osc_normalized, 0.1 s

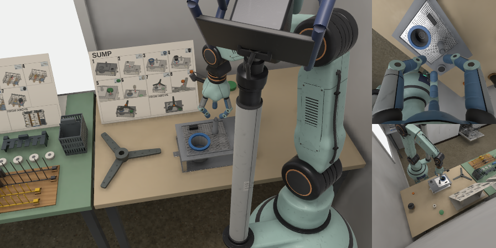R 310 187 210, -1 1 -100, 28 -96 -1, 39, tips 0 -26 147, 26 15 146, -23 13 147. Base. Camera -504 406 1066, 67 -10 -74, -17 -99 -2

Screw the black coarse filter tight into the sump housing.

[0.053, -0.162, 0.051, -0.008, 0.006, 0.121, 0.62, 0.000, 0.025, -0.012, -0.004, -0.002, -0.012, 0.026, -0.015, -0.019, 0.000, 0.000, 0.000]
